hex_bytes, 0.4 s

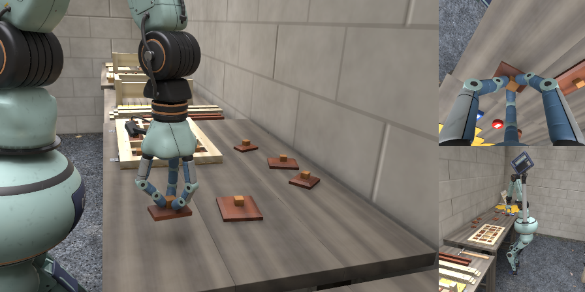R -75 301 591, 0 100 0, 89 0 46, 15, tips 0 -14 143, 15 7 144, -15 6 144. Base. Camera 388, 1 32 95, 100 -4 0

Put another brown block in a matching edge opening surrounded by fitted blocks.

AF1AAE7FE7D57CC505FEE800800800800800800800800800800800800
